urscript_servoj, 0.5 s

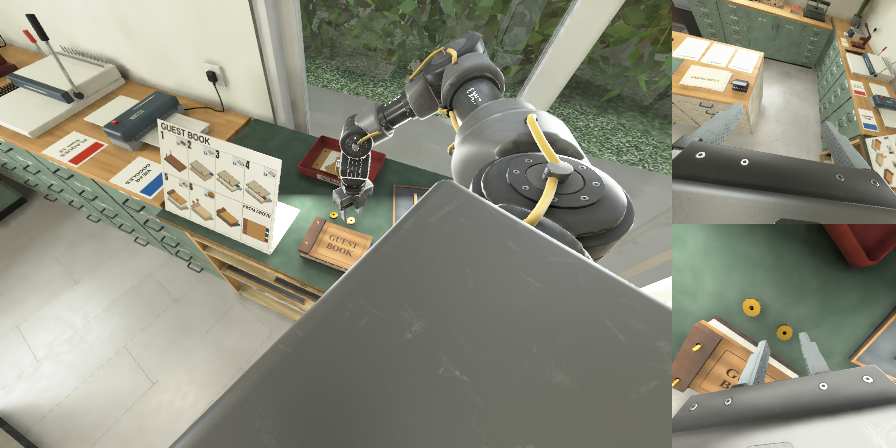R joints 78 58 -122 96 -50 -10 -39, 420 -456 56, 0 0 -100, -25 -97 0, 42. L joints 40 120 -5 130 -66 -1 -36, 399 563 626, 79 26 -56, 31 -95 0, 110. Torso joints 931. Base. Head -46 56. Camera 100 -51 754, 39 -40 -83, -72 -69 0
servoj([1.3679, 1.0146, -2.1206, 1.6832, -0.8648, -0.1826, -0.6865]) # right
rq_move(157) # right
servoj([0.7029, 2.0964, -0.0916, 2.2641, -1.1508, -0.0175, -0.6200]) # left
rq_move(0) # left
set_torso([0.931])
set_base([0.000, 0.000, 0.0000])
set_head([-0.8061, 0.9767])

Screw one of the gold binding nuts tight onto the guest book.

servoj([1.3681, 1.0164, -2.1301, 1.6755, -0.8493, -0.1702, -0.7082]) # right
servoj([0.7014, 2.0979, -0.0895, 2.2628, -1.1506, -0.0160, -0.6201]) # left
set_torso([0.930])
set_base([0.000, 0.000, 0.0001])
set_head([-0.8038, 0.9765])
